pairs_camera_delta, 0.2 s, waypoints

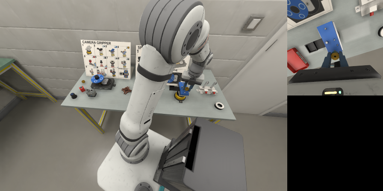R 284 -44 658, 1 61 79, 94 27 -22, 25. Base. Head -62 52. Camera 632, 0 -62 -79

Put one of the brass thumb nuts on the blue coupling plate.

position x=+0 y=+6 z=+7 rotation rx=-0.1 ry=-0.2 rz=+0.2 grip=-24 | base forward=+0 left=+0 turn_left=+0.0 | head pan=+0.4 tilt=+0.0
